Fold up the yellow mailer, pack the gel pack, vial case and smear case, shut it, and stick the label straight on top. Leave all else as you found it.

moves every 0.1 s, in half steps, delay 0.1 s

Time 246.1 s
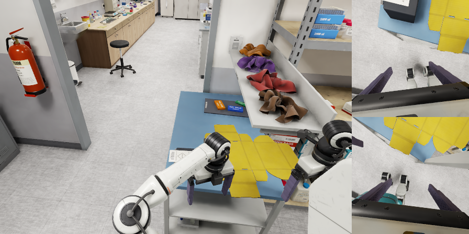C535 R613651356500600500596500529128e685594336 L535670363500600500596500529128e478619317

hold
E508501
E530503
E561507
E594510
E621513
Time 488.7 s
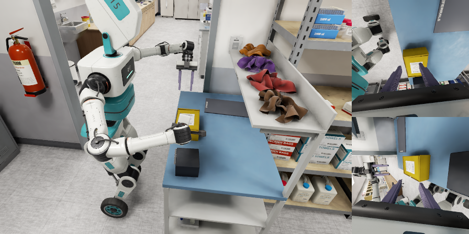C535 R512654455502549587477585453060e437633389 L520651538495587450600500491060e483617629

done
